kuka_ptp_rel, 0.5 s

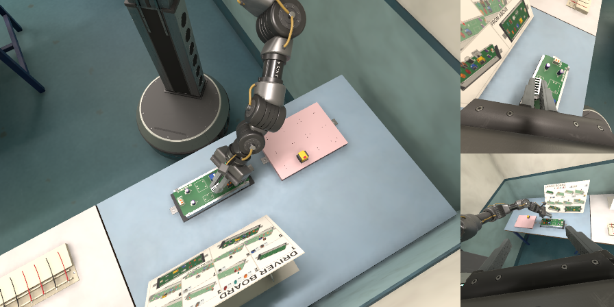R joints 154 17 -122 144 -5 -17 -26, 333 48 613, 28 78 -56, 92 -39 -9, 110. L joints 24 53 -35 71 -40 1 -137, 576 458 113, 57 -38 -73, -55 -83 0, 11. Torso joints 922. Camera 787 626 1037, -33 -16 -93, -26 96 -7

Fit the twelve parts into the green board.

R: PTP_REL {A1 0.09, A2 -0.12, A3 0.06, A4 0.00, A5 -0.01, A6 -0.04, A7 0.15}
L: PTP_REL {A1 11.31, A2 -5.94, A3 -9.33, A4 -16.70, A5 -6.49, A6 10.28, A7 -13.92}
L: GRIP(0.3)
